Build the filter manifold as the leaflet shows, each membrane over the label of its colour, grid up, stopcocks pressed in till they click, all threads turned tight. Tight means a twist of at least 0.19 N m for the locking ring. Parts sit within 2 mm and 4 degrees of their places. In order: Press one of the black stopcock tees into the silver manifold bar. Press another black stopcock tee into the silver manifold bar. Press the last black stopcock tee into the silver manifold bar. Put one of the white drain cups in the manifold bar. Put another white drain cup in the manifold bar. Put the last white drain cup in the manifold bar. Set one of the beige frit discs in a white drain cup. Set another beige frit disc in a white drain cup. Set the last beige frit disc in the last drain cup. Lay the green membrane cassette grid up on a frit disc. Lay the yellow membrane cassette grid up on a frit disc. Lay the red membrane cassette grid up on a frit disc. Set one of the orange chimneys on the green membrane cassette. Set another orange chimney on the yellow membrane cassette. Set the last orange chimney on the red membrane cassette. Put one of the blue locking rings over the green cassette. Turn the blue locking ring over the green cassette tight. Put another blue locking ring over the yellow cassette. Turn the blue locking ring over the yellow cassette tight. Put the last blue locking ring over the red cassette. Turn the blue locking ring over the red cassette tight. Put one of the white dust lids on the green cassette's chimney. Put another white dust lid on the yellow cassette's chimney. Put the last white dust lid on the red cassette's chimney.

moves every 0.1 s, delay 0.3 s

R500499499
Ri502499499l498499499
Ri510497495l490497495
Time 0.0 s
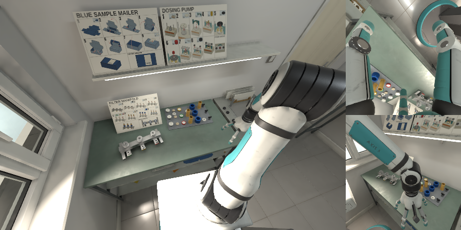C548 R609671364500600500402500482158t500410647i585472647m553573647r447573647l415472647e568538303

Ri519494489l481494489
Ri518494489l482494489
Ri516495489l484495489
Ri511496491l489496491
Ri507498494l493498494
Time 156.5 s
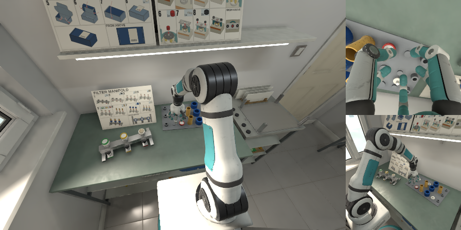C548 R516676402500600500413500549055t500464647i533489647m521529647r479529647l466489647e534548325

hold
hold
hold
R501510499
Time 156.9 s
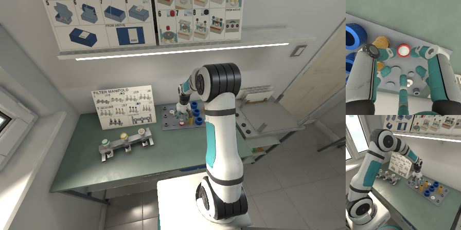C548 R524677405500600500412500548055t500464647i533489647m521529647r479529647l466489647e537549327

R501521498
R501531499
R500535499
R500530499
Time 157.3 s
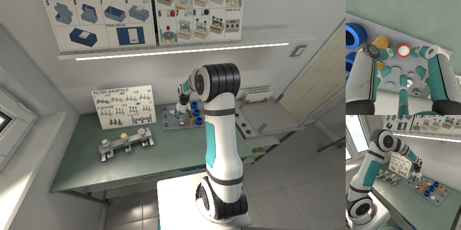C548 R524679405500600500412500547055t500464647i533489647m521529647r479529647l466489647e537550328

R501520499501500501500
R501509499
hold
R501499499
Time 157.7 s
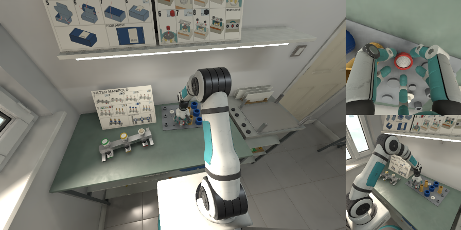C548 R524693405500600500412501547055t500464647i533489647m521529647r479529647l466489647e536557335

Rt500502500i497501500m498497500r502498500l502501500
Rt500505500i494502500m496495500r503495500l505502500
Rt500505500r503495500
Rt500505500i494502500m496495500r503495500l505502500
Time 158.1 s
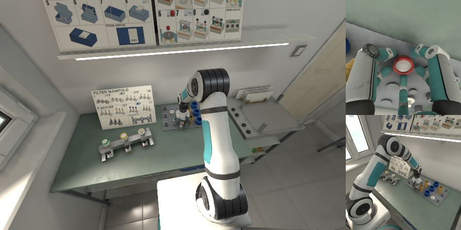C548 R524695405500600501412499547055t500464647i533489647m521529647r479529647l466489647e536558336

Rt500505500i494502500m496495500r504495500l505502500
Rt500505500i494502500m496495500r504495500l505501500
Rt500505500i496501499m496494499r502497499l505501500
Rt500503498i495502497m497495497r503496497l504501498
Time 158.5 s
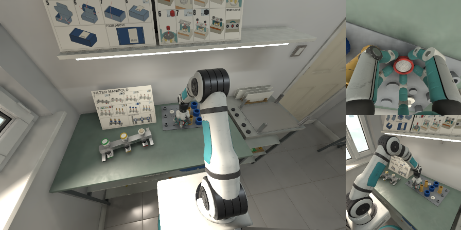C548 R524695405500600501412499547042t500471647i527491647m517523647r483523647l471491647e536558336

Rt500504498i492503496m495493496r505493496l507502497
Rt500504497
Rm496494497r505494497
Rl506503497
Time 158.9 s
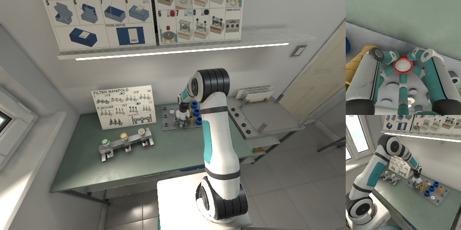C548 R524695405500600501412499547038t500473647i525492647m515521647r484522647l473491647e536558336

hold
R501497499
R500489499
R498480498500501500500
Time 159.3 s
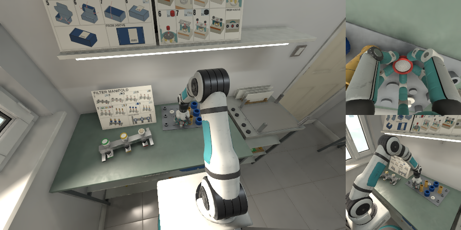C548 R524695405500600501412499547037t500473646i525492647m515521647r484521647l474491647e536558336

R489476493500502500500
R479477489500503500500
R466479484500504500500
R457480479499505500500
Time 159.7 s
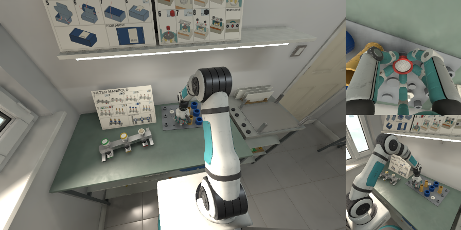C548 R523690404500600501412499548037t500473646i525492647m515521647r484522647l474491647e536555334

R453480477500506500500
R453480476500506500500
R453480476500506501500
R452480477500507501500t500504499i493502497m495495497r505495497
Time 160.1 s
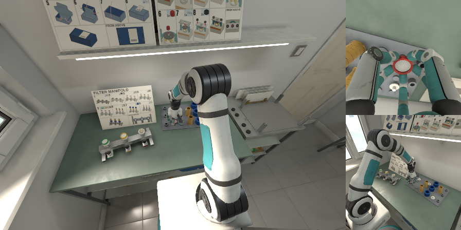C548 R504680396500600501416500555037t500473646i525492647m515521647r484522647l474492647e529548324

R453480477499507501500
R453480477499506501500
R452480477500506501500
R453480477500506500500
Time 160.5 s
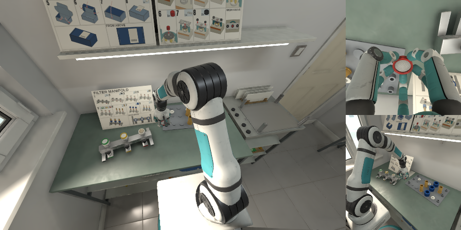C548 R486673387500600501422500562037t500473646i525491647m515521647r484522647l474491647e524545318

R456482478499506500500
R460483480499505501500
R469487485500504501500
R480490489
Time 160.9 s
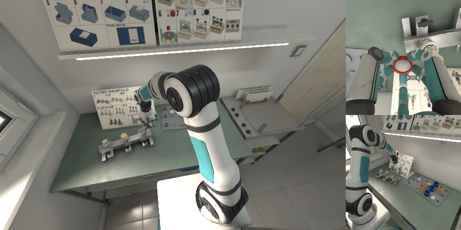C548 R463664376501600501429500570037t500473646i524491647m515521647r484522647l474492647e516544310

R491495494500501501500
R498498498
hold
hold
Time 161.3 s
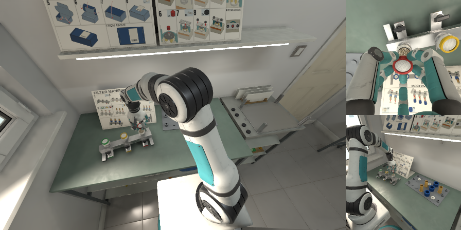C548 R453660371500600501431499573037t500473646i524491647m515521647r484522647l474492647e513544308

R501509500499500500500
R502519500
R502522500
R501518499
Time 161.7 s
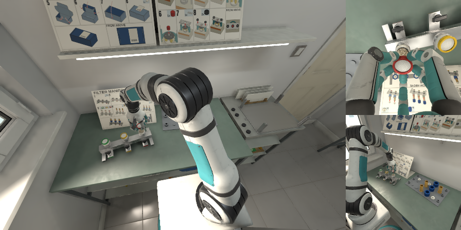C548 R452660372499600501432499573037t500473646i524491647m515521647r484522647l474492647e513544308

R501513499
R502510499
R502508499
R502506498
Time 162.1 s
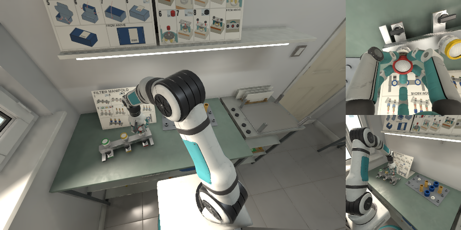C548 R452669372500600500432500573037t500473646i524491647m515521647r484522647l474492647e510547311

R501502499
hold
hold
hold
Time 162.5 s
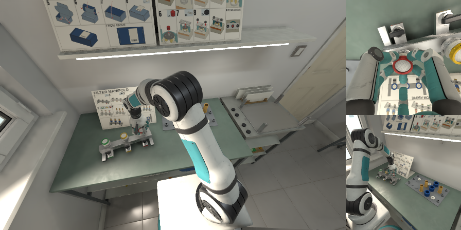C548 R453673371500600500432500573037t500473646i524491647m515521647r484522647l474492647e509548312

Rt500502499i497502499m497497499r502497499l503501499
Rt500499500i499500500m500499500r500499500l501500500
Ri501500500m500501500r500501500l499500500
R501499499m500501500r500501500
Rt500499500i501500500m501501500r500501500l499500500
Ri501499500r499501500l499500500
Rt500495500i505498500m503504500r497504500l495498500
Ri506498499m504506499
Rm503505499l497499500
